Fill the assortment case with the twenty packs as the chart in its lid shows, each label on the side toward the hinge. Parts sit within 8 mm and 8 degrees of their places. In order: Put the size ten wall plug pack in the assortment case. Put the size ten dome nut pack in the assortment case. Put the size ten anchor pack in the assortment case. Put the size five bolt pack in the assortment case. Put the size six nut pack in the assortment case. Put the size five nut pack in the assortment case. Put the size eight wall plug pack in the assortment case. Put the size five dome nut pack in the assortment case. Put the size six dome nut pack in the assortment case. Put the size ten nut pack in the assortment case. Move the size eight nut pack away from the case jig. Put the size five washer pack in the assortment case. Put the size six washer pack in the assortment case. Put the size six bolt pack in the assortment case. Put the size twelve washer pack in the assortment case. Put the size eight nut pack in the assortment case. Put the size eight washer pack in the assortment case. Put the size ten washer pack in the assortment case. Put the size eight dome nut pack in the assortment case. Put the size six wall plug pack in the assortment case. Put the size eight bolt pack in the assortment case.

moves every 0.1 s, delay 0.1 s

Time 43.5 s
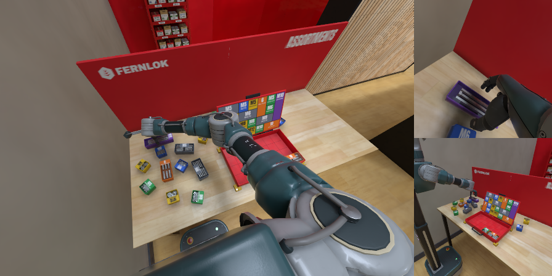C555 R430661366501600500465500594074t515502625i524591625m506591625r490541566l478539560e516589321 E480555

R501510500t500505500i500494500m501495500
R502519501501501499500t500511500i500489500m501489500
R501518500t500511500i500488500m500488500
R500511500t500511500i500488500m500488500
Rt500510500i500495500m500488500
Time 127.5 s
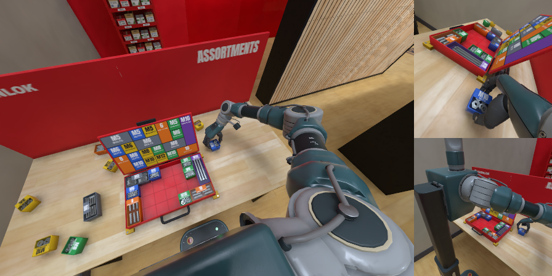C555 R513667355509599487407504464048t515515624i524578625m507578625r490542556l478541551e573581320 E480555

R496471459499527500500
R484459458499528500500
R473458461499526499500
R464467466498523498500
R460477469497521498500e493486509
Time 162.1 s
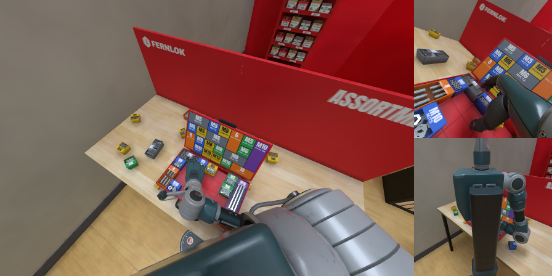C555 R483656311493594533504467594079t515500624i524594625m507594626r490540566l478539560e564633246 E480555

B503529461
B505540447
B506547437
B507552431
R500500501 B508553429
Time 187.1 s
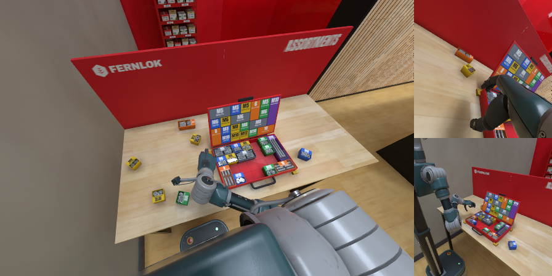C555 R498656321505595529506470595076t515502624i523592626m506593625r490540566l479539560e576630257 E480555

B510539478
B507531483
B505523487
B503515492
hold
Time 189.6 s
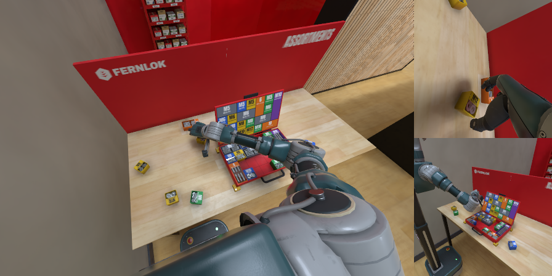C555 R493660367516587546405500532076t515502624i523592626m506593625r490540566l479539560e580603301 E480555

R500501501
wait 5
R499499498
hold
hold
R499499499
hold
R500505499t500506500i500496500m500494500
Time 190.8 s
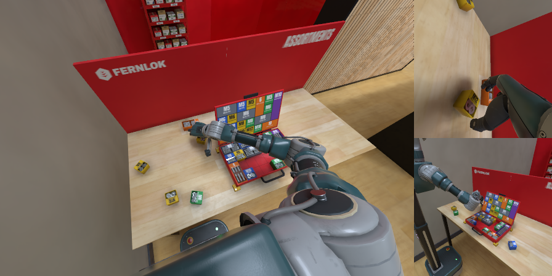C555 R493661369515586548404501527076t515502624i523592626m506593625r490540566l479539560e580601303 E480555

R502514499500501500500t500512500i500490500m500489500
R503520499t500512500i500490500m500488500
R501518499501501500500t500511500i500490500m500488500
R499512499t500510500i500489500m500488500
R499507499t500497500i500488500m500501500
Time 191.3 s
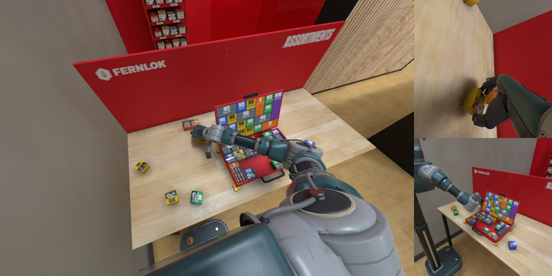C555 R494668369515586548404501528052t515513624i523581626m506580625r490540566l479539560e579604301 E480555

R500505499t501506499i500500499m500499499r500500499l500500499
Rt502515498i500499499m500496498r500500497l500500498
Rt503522497i499497499m500492498l501500497
Rt502518497i499494499r500500497
Rt502519497i499490499m499489498r500500497l501501497
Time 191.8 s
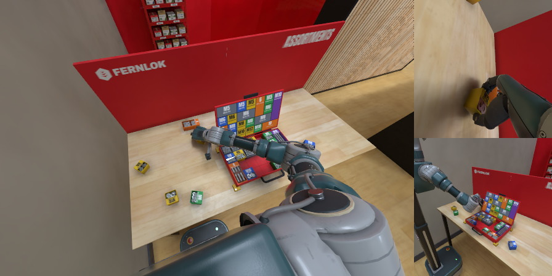C555 R494670369515586548404501528048t515515624i523578625m506578625r490540563l479539558e578605301 E480555

Rr500500497
Rr500500497l500500498
Ri500491499m500489498r500500497l500500498
R500492498
R500478497500501500500r500501498l500501498
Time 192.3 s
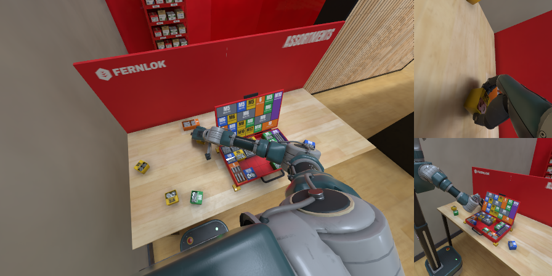C555 R494670369515586548404501528048t515515624i523578625m506578625r490540559l479540554e578605301 E480555

R503466490499504499500
R508465475498508497500
R513473461497513495500r499501499l500501499e513496492
R516486451496517494500e511503487
R523492450496519495500e511505484
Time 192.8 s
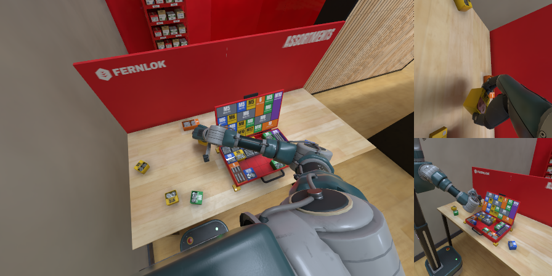C555 R498656357526587542409507541048t516515624i524578625m506578625r490541557l478541552e584602299 E480555

R530488454496519495500t500520497r500502499e516500485
R539486462497518495500e521492486
R547490470497517495500e527484485
R553496477497516495500e532476484
R556500483496515495500e533468485
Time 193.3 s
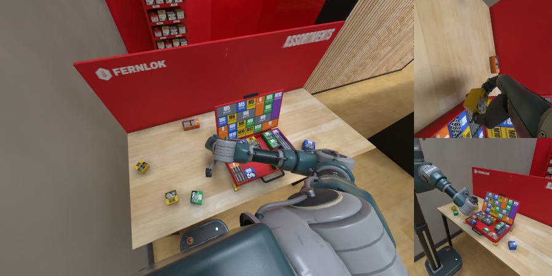C555 R519651336544586526428516567048t516515624i524578625m506578625r490543556l478541551e594600291 E480555

R557502488496514495500
R558503491497513496500
R558503492497513497500
R558502493497513497500
R558503494497513497500
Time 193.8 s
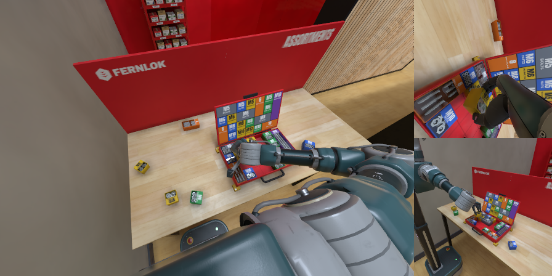C555 R550652330553584508448525582048t516515624i524578625m506578625r490543556l478541551e610580283 E480555

R558503495497513497500
R552502496497511497500
R540502496497509498500
R524501496498506499500
R510500497
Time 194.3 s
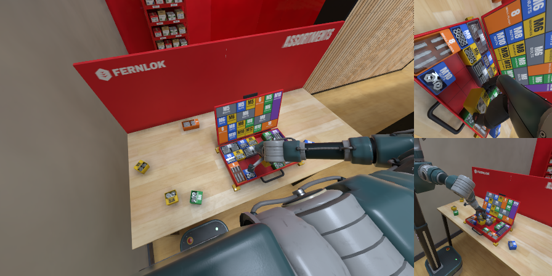C555 R577654328557582493466531589048t516515624i524578625m506578625r490543556l478541551e616556280 E480555

hold
hold
hold
R500507500
R501515500
R501521499t499519497m500489497
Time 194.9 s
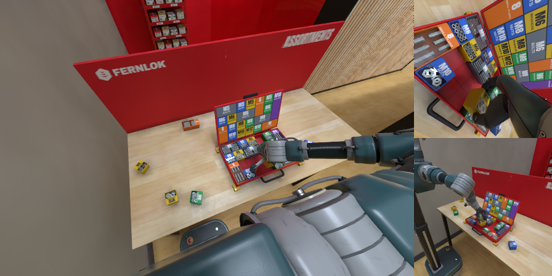C555 R578655328557582492467531589048t516515624i524578625m506578625r490543556l478541551e617555280 E480555

R501522498
R501519497
R502514497
R502509498
R501505498
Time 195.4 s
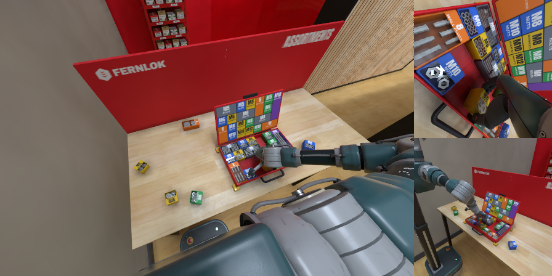C555 R580665327557582492467531589048t515515624i524577625m507578625r490543556l478541551e616563280 E480555

hold
hold
R500500498t501515498i499494499m500492498
R500500497t500505500i500498500m500497500
R500499496t500499500i500501500m500501500
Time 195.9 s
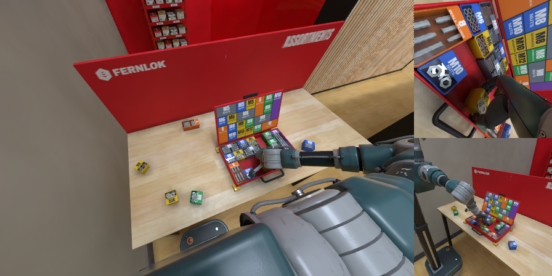C555 R580667327557582492467531589048t515514624i524577625m507578625r490543556l478541551e616564280 E480555

R501499496t500499500i500501500m500501500
R502498494t500499500i500502500m500502500
R502498492t500498500i500502500m500502500
R503498489t499492500i500505500m500505500r500499501l500499501
R503498488t500483500i500511500m500510500r500499502l500499504
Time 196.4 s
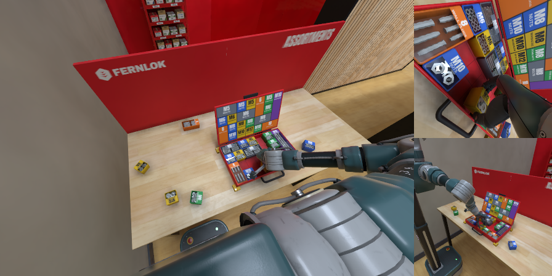C555 R581666325557582493467531589050t515517624i524582626m507583626r490543556l478541551e616562279 E480555

R504499488t500478499i500512499m499511499r500498506l500499503
R504501488t501474499m499507499r500499504l501499506
R504501489t502470498i500501500m500501500
R503500491499501500500t503466498i500497501r500498503l501499504
R502494493t503472497r500498503
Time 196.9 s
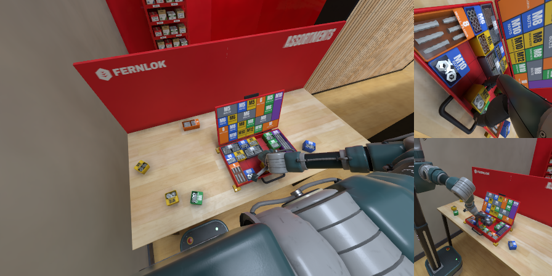C555 R583666321557582492467532589076t514502624i524594625m506593625r490541561l479539558e617559279 E480555

R499485502500502500500t500503500i500498500m500499500r500499503l500500501
R502483507501508501500t499512502
R509485508501516503500t499512502r500501501
R520489511502524505500r500501501
R528493515503529507500r500501501
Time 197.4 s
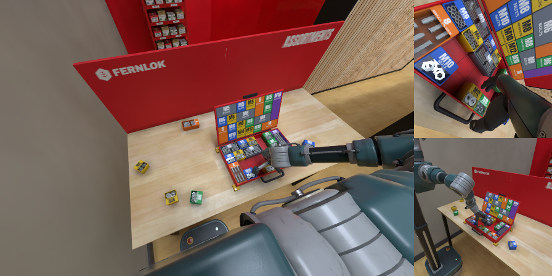C555 R585659324552584484482529594076t515501624i524591625m507592625r490540565l479539560e617553280 E480555

R532496517504532507500
R533497517505532506500
R534498517506532505500
R533498516507532504500
R533499516507532504500
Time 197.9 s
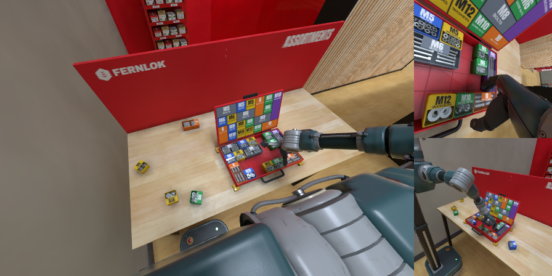C555 R602658333527591469535521591074t515502624i524591625m507592625r490540566l479539560e616548280 E480555

R533499516507532503500
R533498515508532502500
R533498514508532501500
R533498514508532501500
R532499515508531500500
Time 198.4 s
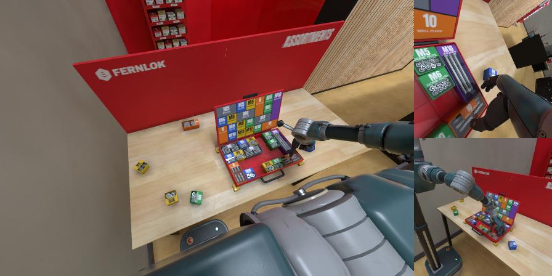C555 R619657341503596473580513558074t515502624i524591625m507592625r490540566l479539560e616551280 E480555

R532499515508531498500
R532499514508532497500
R532499514508532497500
R532499515508531496500
R532500515507531494500
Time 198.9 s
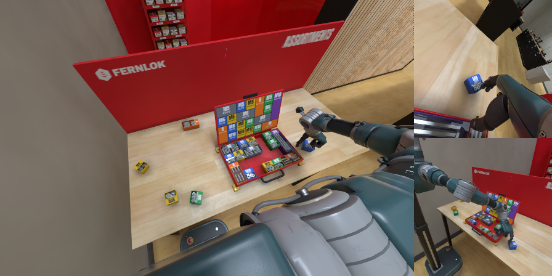C555 R636657350494599489600506504074t515502624i524591625m507592625r490540566l479539560e615562282 E480555

R530503514507531494500
R522506510505526495500
R514507506503518496500
R506504502502509497500
hold
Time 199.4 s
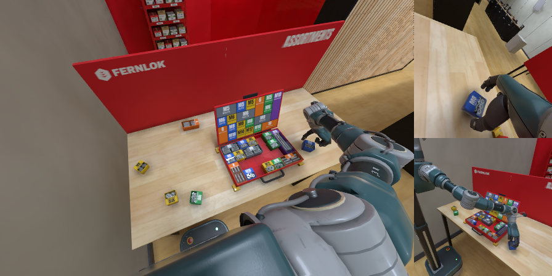C555 R649660356499600500592500460074t515502624i524591625m507592625r490540566l479539560e606580290 E480555

hold
hold
hold
hold
R499510497t500506500i500494500m500494500
R498520495499500500500t500512500i500489500m500489500
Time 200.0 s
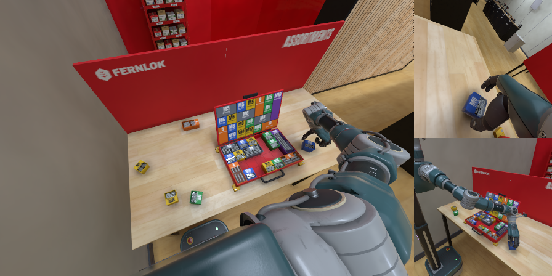C555 R649660357501600500591500460074t515502624i524591625m507592625r490540566l479539560e605581291 E480555

R498519496t500512500i500488500m500488500
R499510498t500511500i500488500m500488500
Rt500510500i500499500m500488500
Rt500502500i500499500m500500499
Rt501510499i499496500m499498499r500500498l500500498
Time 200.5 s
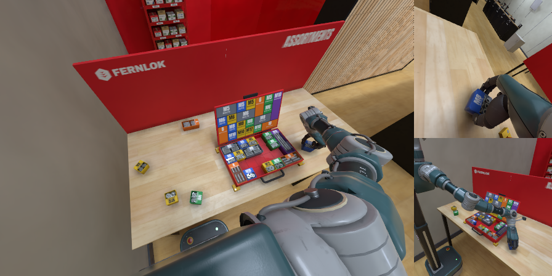C555 R649667356501600499591499460050t515513625i524579626m507578626r490540566l479539560e602585293 E480555

Rt501517498i499492499m499494498r500500497l501500497
R499500498t501518497i499491499m500492498r500500497
Rt501519497i499489499m500489498r500500497l501501497
Rr500500497
R499497498r500500497l500500498
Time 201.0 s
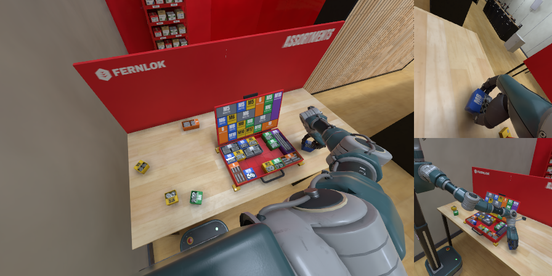C555 R649668356500600499591499460048t515515624i524578626m507578625r490540562l479540556e602585293 E480555

R498484497500499500500i499489498r500500497l500500498
R496469497501497501500e518476490
R484460493502493502500r500501497l500501498
R469460488502490504500
R454471484501488505500
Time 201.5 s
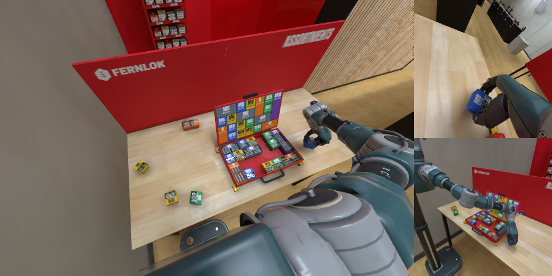C555 R644656354499600501594502467048t515515625i524578625m506578625r491541558l479541553e609575287 E480555

R444485482501487506500i499490499r499501499l500501499
R439496481501487507500
R438499480501487507500
R438499480500487506500t501520496r500502499
R439499480500487506500
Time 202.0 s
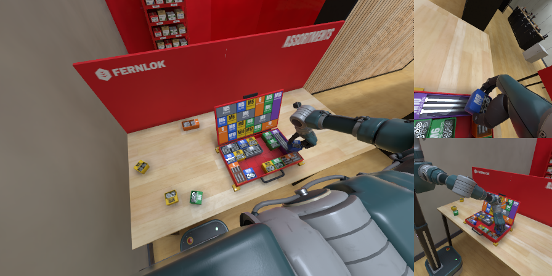C555 R614651346489599501599511490048t515515625i524578626m506578625r490542556l478542551e616555281 E480555

R439499480500486506500
R439499480500486506500
R438500481499487506500
R439500481499487506500
R439500481499487506500
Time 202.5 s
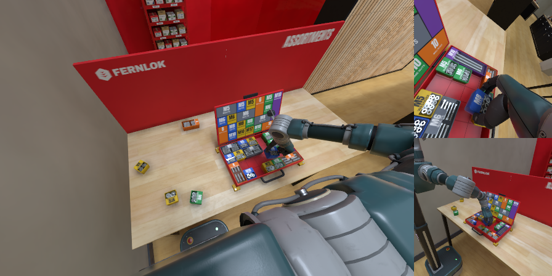C555 R582651336479598496597521514048t515515624i524578626m506578626r490543556l478542551e616556281 E480555

R440500481499487506500
R449503484499489505500
R463505488499491504500
R479504493499495503500
hold
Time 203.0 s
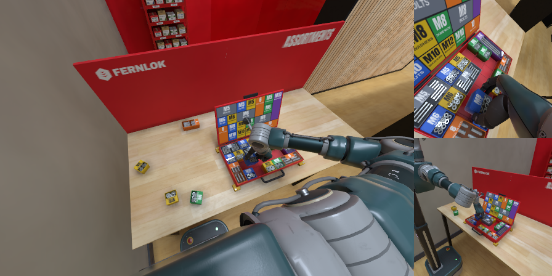C555 R556653328472596490590529532048t515515624i524578626m506578626r490543556l478542551e613572283 E480555

hold
hold
R499507499
R498515500500499499500e497508502
R498520499
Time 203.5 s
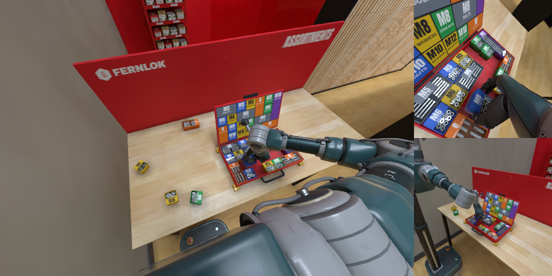C555 R555655328472595489590530533048t515515624i524578626m506578626r490543556l478542551e612574283 E480555

R498521500
R497519498
R496514497
R497509497
R498505498
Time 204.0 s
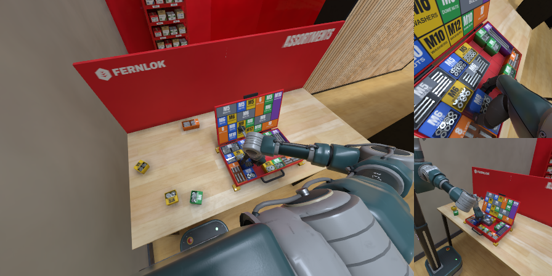C555 R554665328473596489590529533048t515515624i524578626m506578626r490543556l478542551e610581284 E480555

hold
hold
R499500499t500515498i500492499m500493498
R498500498t500505500i500497500m500497500
R497500498t500499500i500501500m500501500
R496499498t500499500i500502500m500501500
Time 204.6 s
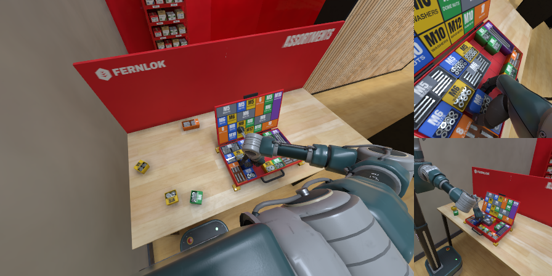C555 R554666328473596489590529533050t515513624i524578626m507578626r490543556l478542551e609582284 E480555

R494499497t500499500i500502500m500502500
R492498496t500498500i500502500m500502500
R491498495t500495500i500505500m500506500r500499501l500499501
R491498496t500490500i500510500m500511500r500499502l500500503
R493499497i500510500m500510500r500498506l500499504
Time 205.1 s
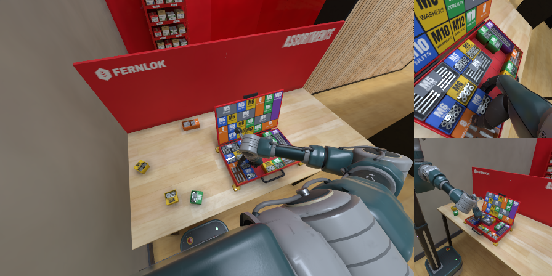C555 R550665326473596489590529533060t515509625i524584626m507584626r490543556l478541552e608584284 E480555

R494500497t500495500i500508500r500499504
R496499497i500502500m500502500r500499506l501497504
R499497498r500499505l501498503
R501491500m500499500r500499503l501499503
R501485500500499500500r500500502
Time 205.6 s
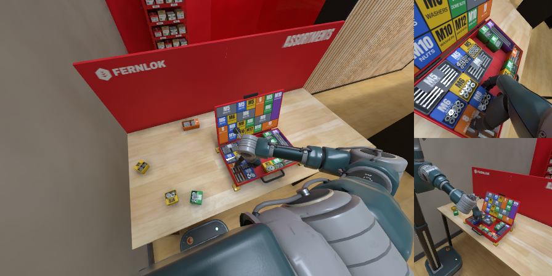C555 R549664326473596489590529533076t515502625i524592626m507592626r490540565l479539558e607586284 E480555

R492482500500493499500
R480483500501486498500
R461489499501479498500l500500501
R446496498502475497500
R439499498503473497500e463535520
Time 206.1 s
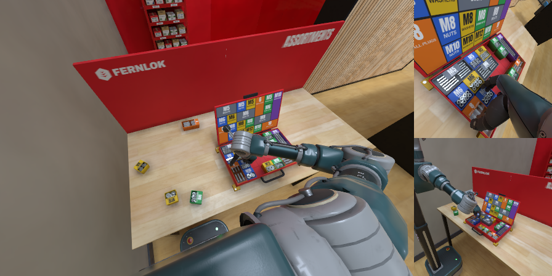C555 R538657326478596484580527554075t515502625i524592626m507592626r490540566l479539559e604588287 E480555

R438500498503472497500e461529521
R440500497503472498500e460524520
R440499496503472498500e460521519
R440499497504472499500e459516519
R439499497504473499500e459512518
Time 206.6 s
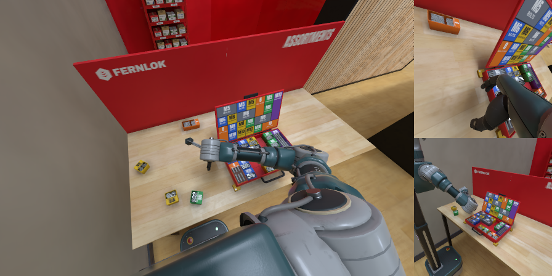C555 R506658325493598481543520588075t515502625i524592626m507592626r490540566l479539560e583604298 E480555

R440500497504473500500e459509517
R440500497504472500500e460506516
R441499496504472500500e461503514
R441499496504472501500e462500513
R441500496503472502500e463498512
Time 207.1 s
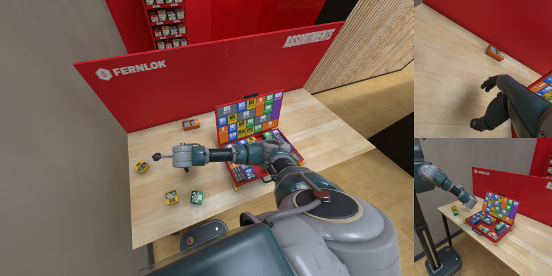C555 R475658324503599486494514599075t515502625i524592626m507592626r490540566l479539560e560609307 E480555

R441500497503473502500e463496511
R441499497503473502500e463494510
R441499497503472502500e464493508
R441500497503472503500e464492507
R442500496503472504500e464490506
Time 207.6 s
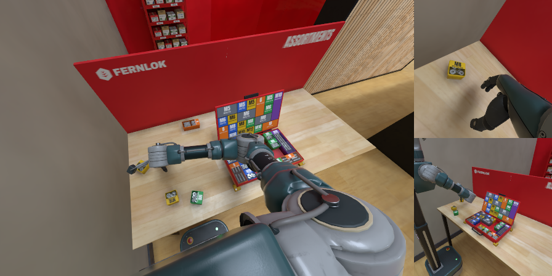C555 R443658324506600494445508583075t515502625i524592626m507592626r490540566l479539560e539607313 E480555

R442500497503473504500e464489504
R445501497502474504500e464489502
R460508498501478504500
R477513499501484503500
R492511499500492502500
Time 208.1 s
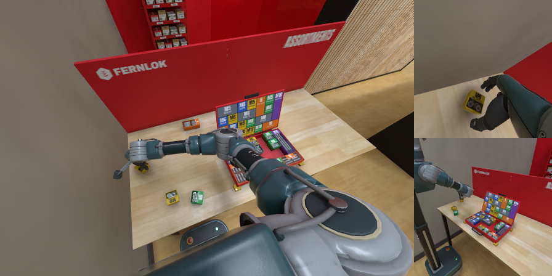C555 R418660323502600500414502550075t515502625i524592626m507592626r490540566l479539560e521601315 E480555

hold
hold
R500500499500500501500
hold
hold
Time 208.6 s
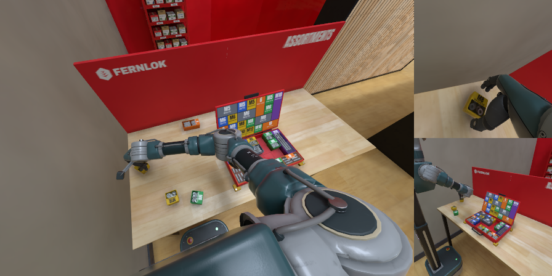C555 R416662323501600500411500546075t515502625i524592626m507592626r490540566l479539560e519602314 E480555

hold
hold
hold
R501500499
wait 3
R499511502t500505500i500497500m500495500
R499520505500499500500t500510500i500491500m500489500
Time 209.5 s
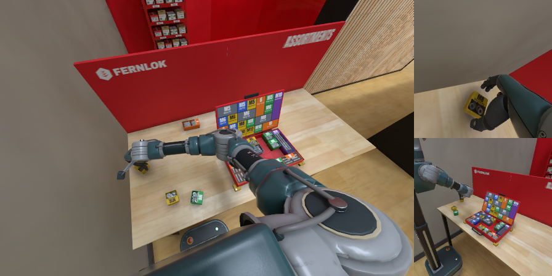C555 R416662323501600500411500546075t515502625i524592626m507592626r490540566l479539560e520602314 E480555

R500519503t500511500i500490500m500488500
R500510500t500510500i500491500m500488500
R500504498t500510500i500490500m500488500
Rt501500500i500488500m500499500
Rt501504499i499499499m500497498r500500499l500500499
